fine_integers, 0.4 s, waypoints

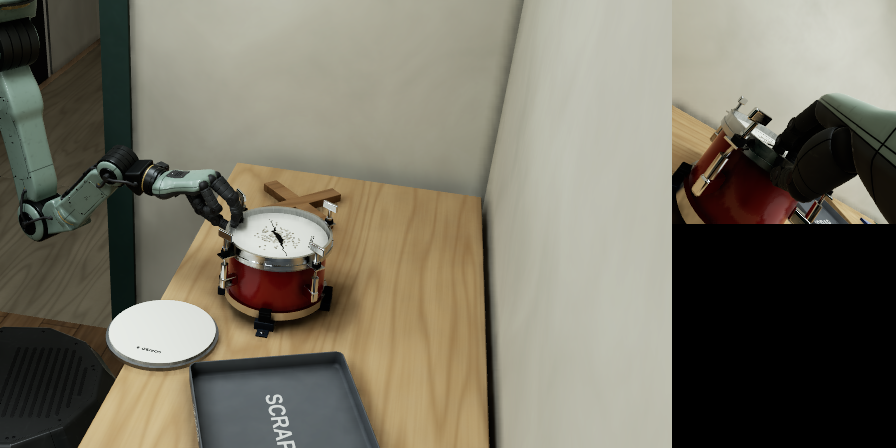R 580 -316 956, 65 -30 -70, 63 -30 71, 8, tips 20 44 147, 31 72 150, 8 71 150, -14 50 69. Base. Camera 579 -1891 1848, 12 86 -49, 99 -9 9
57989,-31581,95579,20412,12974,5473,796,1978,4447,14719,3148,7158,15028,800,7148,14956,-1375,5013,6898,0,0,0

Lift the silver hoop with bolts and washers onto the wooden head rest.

57978,-31666,96207,19970,12701,5762,0,2275,7207,13565,2747,5245,14224,718,5582,14159,-1375,5100,6741,-9,0,-2
